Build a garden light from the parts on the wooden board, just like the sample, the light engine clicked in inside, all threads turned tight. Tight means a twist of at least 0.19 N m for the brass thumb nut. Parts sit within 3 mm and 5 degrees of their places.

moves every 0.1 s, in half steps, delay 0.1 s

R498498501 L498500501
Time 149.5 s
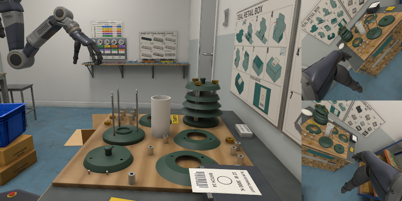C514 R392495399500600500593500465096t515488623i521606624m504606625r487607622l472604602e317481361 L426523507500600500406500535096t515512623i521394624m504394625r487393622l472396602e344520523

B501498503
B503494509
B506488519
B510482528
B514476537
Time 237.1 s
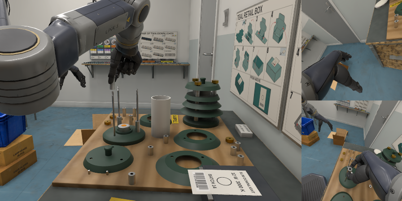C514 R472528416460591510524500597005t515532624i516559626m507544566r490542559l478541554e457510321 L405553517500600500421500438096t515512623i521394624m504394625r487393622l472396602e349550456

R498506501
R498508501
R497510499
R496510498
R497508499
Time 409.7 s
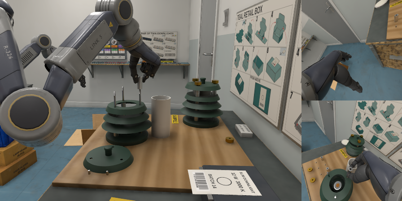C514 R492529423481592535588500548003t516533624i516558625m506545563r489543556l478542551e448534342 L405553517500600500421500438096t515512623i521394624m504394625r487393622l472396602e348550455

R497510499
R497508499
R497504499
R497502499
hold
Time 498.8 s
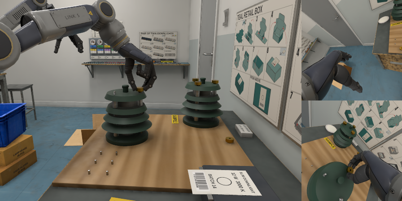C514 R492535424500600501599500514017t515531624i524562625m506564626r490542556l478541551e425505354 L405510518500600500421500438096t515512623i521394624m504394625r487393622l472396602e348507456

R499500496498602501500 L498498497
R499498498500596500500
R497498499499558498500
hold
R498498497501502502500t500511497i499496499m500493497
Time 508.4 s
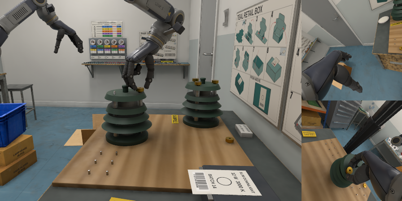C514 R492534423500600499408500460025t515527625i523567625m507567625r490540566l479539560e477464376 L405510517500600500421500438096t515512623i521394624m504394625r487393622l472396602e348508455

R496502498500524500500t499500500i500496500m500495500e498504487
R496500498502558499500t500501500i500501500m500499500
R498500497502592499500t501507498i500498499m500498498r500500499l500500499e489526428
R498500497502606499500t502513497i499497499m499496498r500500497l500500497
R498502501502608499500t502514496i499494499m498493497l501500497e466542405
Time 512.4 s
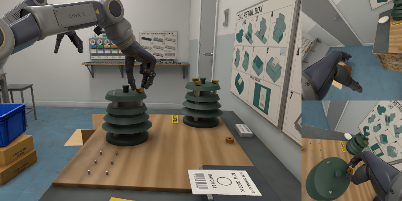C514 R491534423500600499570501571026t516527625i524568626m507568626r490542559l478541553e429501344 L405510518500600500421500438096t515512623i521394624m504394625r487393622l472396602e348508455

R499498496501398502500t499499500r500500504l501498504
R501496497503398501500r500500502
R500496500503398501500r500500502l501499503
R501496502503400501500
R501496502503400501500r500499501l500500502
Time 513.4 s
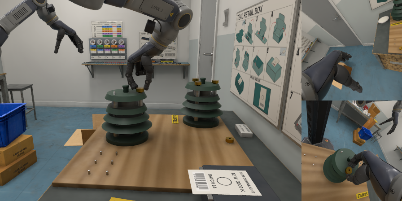C514 R492534423500600500409500541027t515526625i524568626m507568626r490540566l478539560e473472356 L405510517500600500421500438096t515512623i521394624m504394625r487393622l472396602e348508455

R497498499500400500500e521460587
R497500499500408500500m500501500
R497500499499444498500
R496498498499480498500
hold
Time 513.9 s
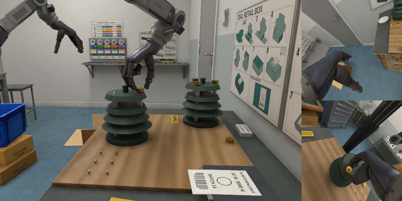C514 R492534423500600500408500462027t515526625i524568626m507568625r490540566l478539560e478464375 L405510518500600500421500438096t515512623i521394624m504394625r487393622l472396602e348508455

hold
R499504496t500506500i500495500m500495500
R498508494500502500500i500494500
R498506497500510500500t500506500i500494500m500495500
R496502498500526500500t500504498i500499499m500499499
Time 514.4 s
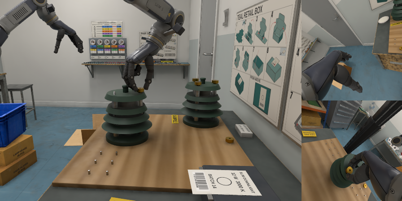C514 R492535423500600500408500461021t515528625i524564626m507564626r490540566l478539560e477464375 L405510517500600500421500438096t515512623i521394624m504394625r487393622l472396602e348508455

R496500498500560500500t501510497i499497498m500497498r500500499l501500498e495514460
R498500497502590499500t502515495i499495498m499494497r500500497
R498500497502604499500t503516496l501501497
R497500499502610499500t503514496i499495499r500500497e463544407
R497500499500610500500m500492497r500500497l501500497
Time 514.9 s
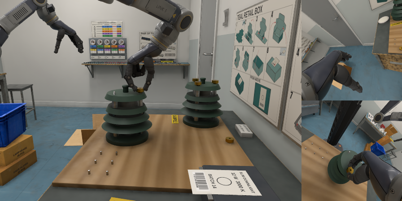C514 R492535422500600500402500522017t514531624i524562625m506564625r490540563l479539557e474470361 L405510517500600500421500438096t515512623i521394624m504394625r487393622l472396602e348508455

R497500499500608500500t502512496m500492497l500500498e438546409
R497500499500608500500r500500497l500500498
R496500498499610498500l500500498
R496500498499610498500r500501497l500501498e411548449
R496500498500608500500
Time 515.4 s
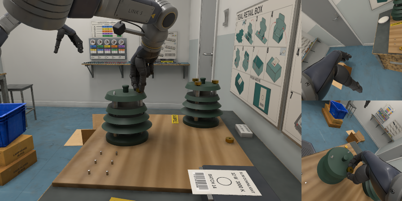C514 R492535422500600499470501595017t515531624i524562625m506564625r490540559l479540554e456484338 L405510517500600500421500438096t515512623i521394624m504394625r487393622l472396602e348508456

R497500499500604500500
R497500499499602498500t501512497i499494498r500501498l500501498
R499500498499604498500
R499500498499604498500
R499498498499600498500r499502499
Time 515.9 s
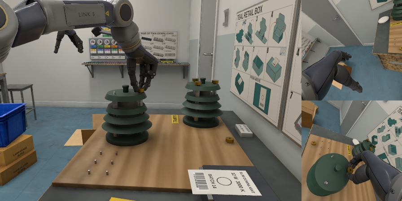C514 R492535423500600500565500576017t515531624i524562625m506564625r490541556l478541551e431499339 L405510517500600500421500438096t515512623i521394624m504394625r487393622l472396602e348508455

R498498497497598499500
R497500495498594501500e523506549
R497502495497592499500
R499500496497594499500
R499500496498600501500e591476558
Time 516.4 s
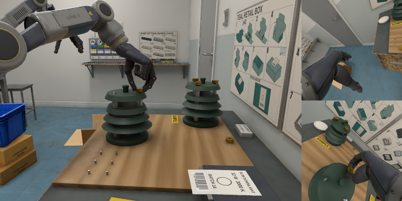C514 R492535423500600500600500495017t516531624i524563625m506564625r490543556l478542551e428505357 L405510518500600500421500438096t515512623i521394624m504394625r487393622l472396602e348508455

R498498497500596500500t499512496
R496498498499558498500
R496498498498518501500
hold
hold
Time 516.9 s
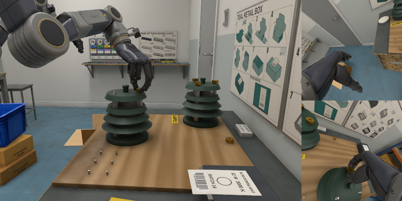C514 R492535423501600500577499437017t516531624i524562625m506564625r490543556l478542551e442501368 L405510518500600500421500438096t515512623i521394624m504394625r487393622l472396602e348508455

Rt499509498i499496499m500495498
R498498497500488500500t500502500i500499500m500498500
R498496497500450500500t500499500i500501500m500501500
R497496495499412503500t500498500i500502500m500502500e445518438
R495496496499398503500t499498500i500503500m500504500
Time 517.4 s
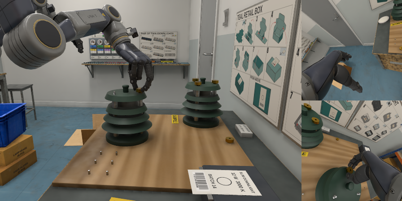C514 R492535423500600500587500450019t516529625i524563625m506564625r490543556l478542551e439502365 L405510518500600500421500438096t515512623i521394624m504394625r487393622l472396602e348508455

R496496498500398500500m500503500e419518453
R498496501502398499500m500501500
R499494503503398498500e467498457
R499494503503396498500i500498499
R500498500502396499500t500499500i500500499r500499502l500499501
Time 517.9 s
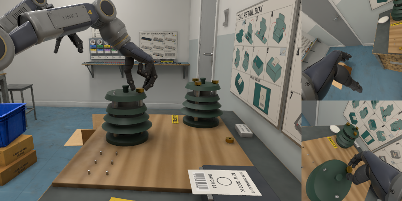C514 R491534422499600499591501541024t516527625i524567625m506567625r490543556l478542551e422505351 L405510517500600500421500438096t515512623i521394624m504394625r487393622l472396602e348508455

R499500498500396500500i500501500r500498506l501498505
R498500497501396502500m500501500r500499504l500499504
R501498497503396501500r501497504l501498504
R500496500503394501500r500498504l501499504
R498494501503392501500
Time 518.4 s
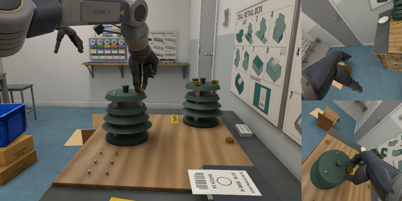C514 R492535422500600498516502599026t516526625i524567625m506568625r490541561l478540555e445491335 L405510517500600500421500438096t515512623i521394624m504394625r487393622l472396602e348508456

R499494503504392502500r500500502
R501496502504394502500r500501501
R498496501501394502500r500501502l500500501
R498498501500394500500t499499500e568444589
R498498501500394500500
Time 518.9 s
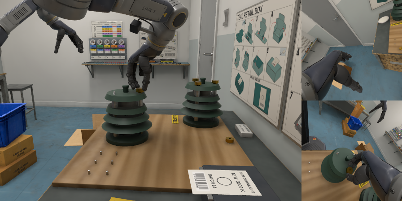C514 R492534422500600499424500565026t516527625i524567625m506568625r490540565l479539559e468477348 L405510517500600500421500438096t515512623i521394624m504394625r487393622l472396602e348508455

R498496501500418500500
R497498499500460500500
hold
R498500497
hold
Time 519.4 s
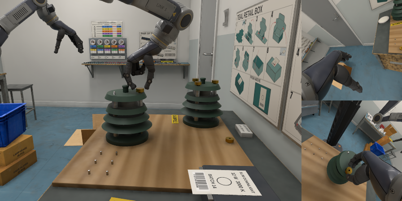C514 R492534422500600500401500512026t515526625i524567625m506568625r490540566l479539559e475469363 L405510518500600500421500438096t515512623i521394624m504394625r487393622l472396602e348507455

R497502499t500506500i500496500m500496500
R497508499
R497508499500506500500t500506500i500496500m500496500
R497504499500514500500t500501499m500501500
R496502498501540497500t501507498m500499500e491512465
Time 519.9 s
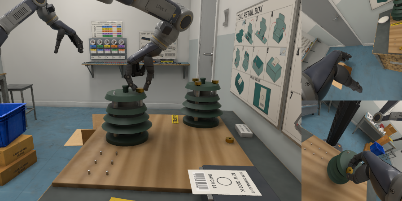C514 R492535422500600500401500514020t515529625i524564625m506564625r490540566l479539559e475469363 L405510517500600500421500438096t515512623i521394624m504394625r487393622l472396602e348507455

R496502498501574497500t502512496i499496498m500496498r500500497l501501498
R498500497500598500500t503515496i499495498m500494498
R496498498501606502500t503515496i499494498r500500497l501500497e438548417
R496498498502606499500r500500497l500500497
R494500499502606499500
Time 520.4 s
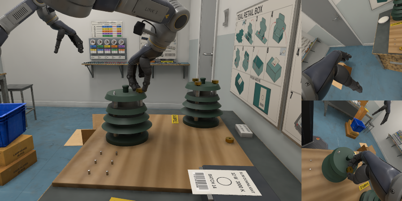C514 R492535422500600499434501575017t513531624i524564625m506564625r490540563l479539557e465478346 L405510517500600500421500438096t515512623i521394624m504394625r487393622l472396602e348507455

R494500499500606500500t504513496m499493497r500500497l500500498e416548450
R494500499500606500500r500500497l500501498
R496500501500604500500
R496498501500602500500t505512497i498493498r500501497l500501498
R496498501502602499500
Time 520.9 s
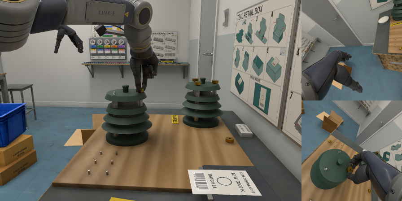C514 R492535422500600499527501596017t513532624i524564625m506564625r490540559l479540553e442492334 L405510517500600500421500438096t515512623i521394624m504394625r487393622l472396602e348508455

R497498502501602497500
R498498501499600498500m500494498r500501499l500501499
R497498499499596498500
R497498499499594498500e506510553
R497500499497594499500t502513496r499501499
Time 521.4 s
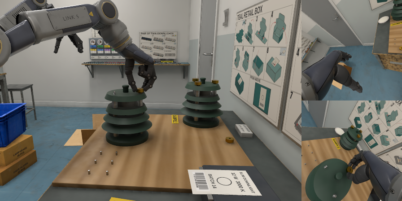C514 R492535422500600500594500535017t515531624i523564625m506563625r490542557l478541551e421505352 L405510517500600500421500438096t515512623i521394624m504394625r487393622l472396602e348508455

R499500498499596498500
R499498498499600498500e590478553
R499498498499602498500
R500496500499570498500
R499496498500526500500
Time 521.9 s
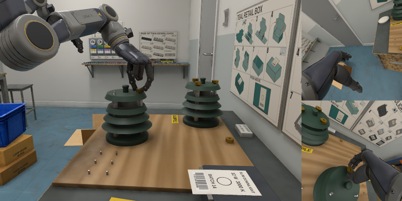C514 R491535422500600500584500446017t515531624i523564625m506563625r490542556l478542551e440502366 L405510518500600500421500438096t515512623i521394624m504394625r487393622l472396602e348508455

hold
hold
Rt501511497i499493498m500496498
R499496498500490500500t500505499i500497499m500498499
R499496498500452500500t500499500i500501500m500501500
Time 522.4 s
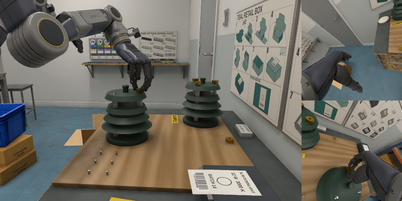C514 R491535423500600500578500437017t515531624i523564625m506563625r490542556l478542551e442501368 L405510517500600500421500438096t515512623i521394624m504394625r487393622l472396602e348508455

R499496496500414500500t500498500i500502500m500502500e445520438
R498494497500400500500t500497500i500503500m500503500
R496496498500400500500e418518456
R497496499502400499500i500501500
R498494501502400499500t500499500i500499500m500501500r500498503l500500502e465498461
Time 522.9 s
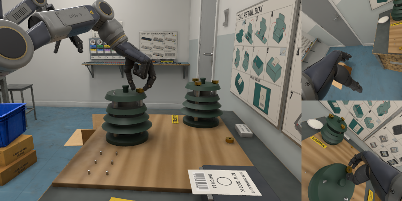C514 R491535422499600499600501505024t515528624i524568625m505566625r490542556l478542551e426505356 L404510517500600500421500438096t515512623i521394624m504394625r487393622l472396602e348508455

R501496502502398499500t500499500i500499500m501501500r500498506l500500503
R501500497500398500500m501502500r500499505l500499503
R498502497501398502500t500499500i500501500r500500503l501498505
R498502497499398503500r500500502l501499503
R498498497501396502500r500500502
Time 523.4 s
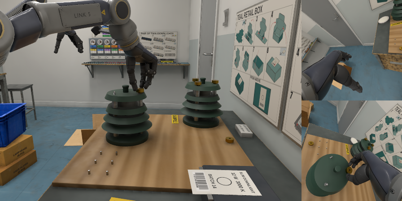C514 R491534422501600499553501585026t515527624i524567625m506568625r490541561l478540555e433498339 L405510517500600500421500438096t515512623i521394624m504394625r487393622l472396602e348508455

R499496498501394502500r500500502l500500502
R501496502501394502500r500500502
R499496503501392502500r500500502
R498496504501392502500r500500502
R498496501501392502500l501499501
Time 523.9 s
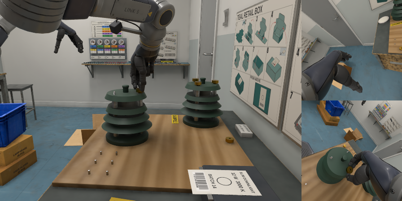C514 R492534422501600499456501590027t515526624i524568625m506568625r490540565l478540559e459482340 L405510517500600500421500438096t515512623i521394624m504394625r487393622l472396602e348508455

R498496501501392502500e570444591
R497496502500394500500
R498498501500418500500
R497498499500462500500
Rm500500501
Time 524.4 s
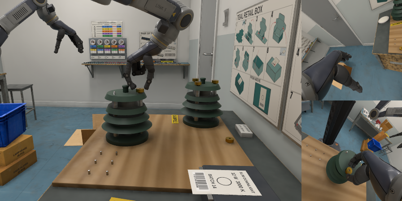C514 R492534422500600500401500517027t515526624i524568625m506568625r490540566l479539560e475469362 L405510518500600500421500438096t515512623i521394624m504394625r487393622l472396602e348507455

hold
hold
hold
hold
R497502502
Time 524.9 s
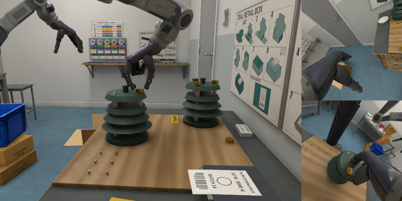C514 R492534422500600500401500513026t515526624i524568625m506568625r490540566l479539560e475469363 L405510517500600500421500438096t515512623i521394624m504394625r487393622l472396602e348507455

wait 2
Rm500502500
hold
R497502499t500504500i500497500m500497500
R497506499t500505500i500496500m500496500
R497508499i500496500
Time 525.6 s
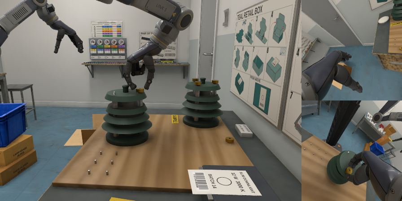C514 R492534422500600500401500513025t515527624i524567625m506566625r490540566l479539560e475469363 L405510517500600500421500438096t515512623i521394624m504394625r487393622l472396602e348507455

R497506499499508498500t500499500i500496500m500497500
R497504499500524500500i500496501m500501501
R498502497500558500500t500506499i500499500m500499500e481520450
R498500497499588498500t501513497i499498499m500497499r500500497l500500498
R498498497500602500500t502517496i499496498m500493497l501500497e447544413
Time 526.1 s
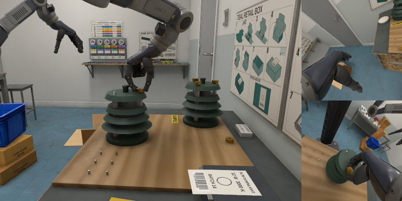C514 R492536423500600500406500535020t515528625i524563626m506564626r490540566l479539560e473472358 L405510518500600500421500438096t515512623i521394624m504394625r487393622l472396602e348507455

R498498497502606499500t502513496r500500497
R496498498502606499500t503513496i499495498r500500497l501501497
R494498499500604500500i499494498m499492497e418546444
R497498499500604500500r500500497l500500498
R496500501499604498500r500501497l500500498
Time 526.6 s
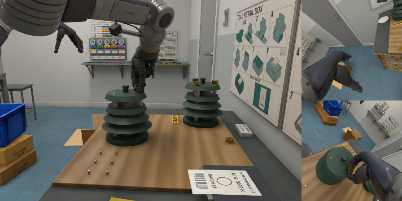C514 R492536422500600499478501598017t514531624i524563625m506564625r490540561l479540555e454485337 L405510517500600500421500438096t515512623i521394624m504394625r487393622l472396602e348508455

R496498501499602498500
R496498501500600500500m500492497r500501497l500501498
R497498499500600500500
R497496499499600498500
R497496499499598498500r500501499l500501499
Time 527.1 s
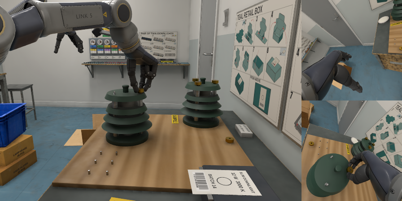C514 R492536422499600500568500573017t515531624i524563625m506563625r490541557l478540552e429500341 L405510517500600500421500438096t515512623i521394624m504394625r487393622l472396602e348507455

R497498499497594499500
R496500498497594499500e538502540
R496500498497594499500r500501499l500501499
R496498498497596499500
R497498499497602499500e591472562
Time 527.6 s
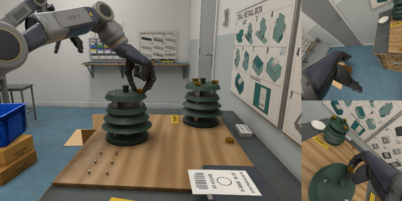C514 R492536422500600501600500491017t515531624i524563625m506563625r490542556l478542551e428505357 L405510518500600500421500438096t515512623i521394624m504394625r487393622l472396602e348508456

R497496499499588498500
R497496499500548500500
hold
hold
hold
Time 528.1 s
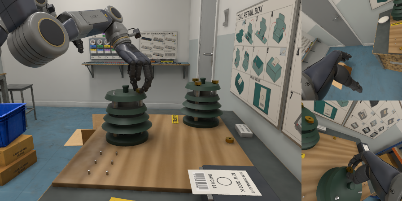C514 R492536423500600500577500436017t515531624i524563625m506563625r490543556l478542551e442501368 L405510518500600500421500438096t515512623i521394624m504394625r487393622l472396602e348507455

R497496499500498500500t501507498i499496499m500496498
R497496499500488500500t500501500i500499500m500499500
R499496498500452500500t500499500i500501500m500501500
R498496497500414500500t500498500i500502500m500502500e443520439
R496496498500398500500t499497500i500503500m500503500
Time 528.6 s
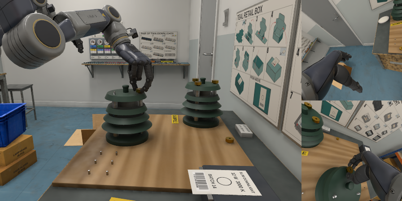C514 R492536423500600500587500450019t516530624i524564625m506564626r490543556l478542551e439502365 L405510518500600500421500438096t515512623i521394624m504394625r487393622l472396602e348507455

R496496498500398500500e414520456
R497498499502400499500
R500498500502402499500e464500464
R501498502502400499500
R501500497500398500500m500501500r500500501l500499501
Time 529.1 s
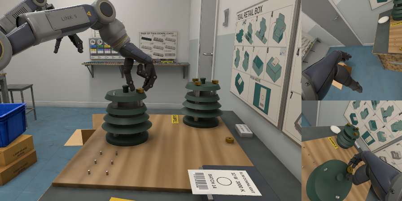C514 R491535423500600499591500542025t515527624i525567625m506567626r490543556l478542551e421506352 L404510517500600500421500438096t515512623i521394624m504394625r487393622l472396602e348508456

R499502496501396502500r500500503l501498503
R499500496501396502500i499500500r500499503l501498506
R499498496501396502500t500499500m501500500r500498507l500499503
R499498498501394502500r500499504l500500502
R500496500501392502500r499500504l500500502
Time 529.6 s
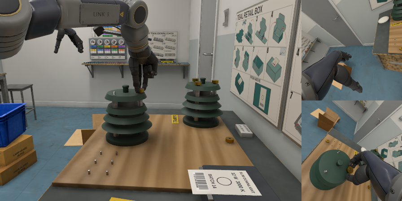C514 R491535422501600499515501599026t515526624i524567625m506568626r490541560l478540555e444491335 L405510517500600500421500438096t515512623i521394624m504394625r487393622l472396602e348508455

R499494503501392502500r500500502
R499494503501412502500r500500502
R499496503503456501500l500500502
Rr500499501
R496498498500498500500r500499501
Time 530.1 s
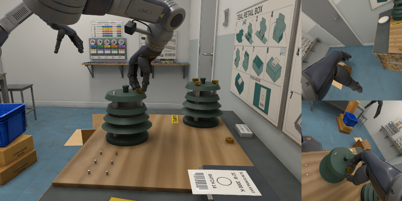C514 R492535423500600500439500579027t515526624i524567625m507568626r490541565l478540558e463480344 L405510518500600500421500438096t515512623i521394624m504394625r487393622l472396602e348508455

Rl501499501
Rr500500501
R498502501t500505500i500495500m500494500
R497508499
R496510498i500494500m500494500
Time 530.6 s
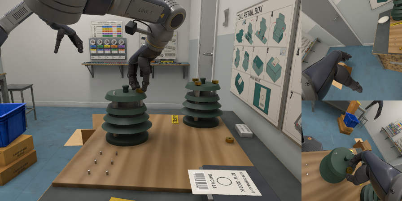C514 R492535422500600500438500578025t515527624i524567626m507567626r490540566l479539560e464480345 L405510517500600500421500438096t515512623i521394624m504394625r487393622l472396602e348508455

Rt501506498i500497499m500497498
R497502499500504500500t503524492i498490496m499490495r500500497l500500498e503496498
R497504499500508500500t505538482i497483492m499483490
R497504499500518500500t506542479i497480492m499481490r500500497l501500497
R496504501500532500500t507542478i497479491m499480490r500500497l501501497
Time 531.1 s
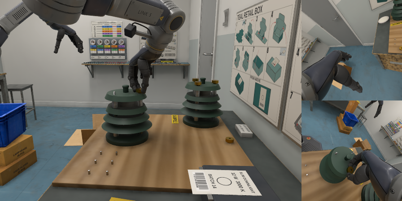C514 R492537422500600500440500580016t514530624i523562625m506562624r490540564l479539558e463480344 L405510517500600500421500438096t515512623i521394624m504394625r487393622l472396602e348508455

R494504499500544500500r500500497
R494504499500548500500t509540479i497481492r500500497l500500498
R496504498500540500500t511537482i497484494m494482492r500500497l500500498
R496502498500522500500t513533485i497487495m494484493l500500498
Rt513529488i497489496m496486494r500501497l500501498
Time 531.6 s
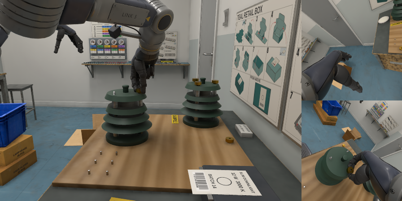C514 R492537422500600500473500596014t509531623i525560624m510562625r490540560l479540554e454486338 L405510517500600500421500438096t515512623i521394624m504394625r487393622l472396602e348508455

Rt512526490i498489496m499487494l500501498
Rt511525491m500488495
R496504501498514501500t510524491r499501499l500501499e493502493
R494504499498544501500t509525490l500501499
R494502499500552500500t509528489i497487496m499488495r499501499
